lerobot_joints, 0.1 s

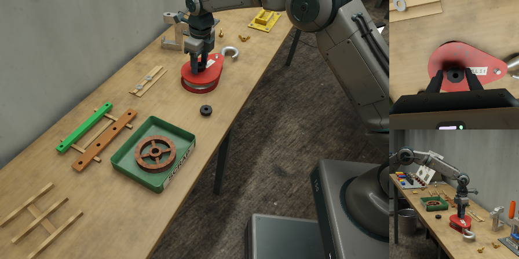R joints 42 49 -2 67 1 63 163, 530 -439 70, 0 -1 -100, -45 -89 1, 50. Torso joints 464. Camera 465 312 639, 7 -63 -77, -99 -11 1
{"j1.pos": 41.9, "j2.pos": 49.0, "j3.pos": -1.9, "j4.pos": 67.4, "j5.pos": 1.1, "j6.pos": 63.3, "j7.pos": 163.4, "grip.pos": 46, "t1.pos": 464.3}

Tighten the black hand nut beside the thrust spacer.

{"j1.pos": 45.2, "j2.pos": 49.2, "j3.pos": 4.2, "j4.pos": 67.2, "j5.pos": -4.3, "j6.pos": 63.7, "j7.pos": 144.5, "grip.pos": 46, "t1.pos": 464.0}
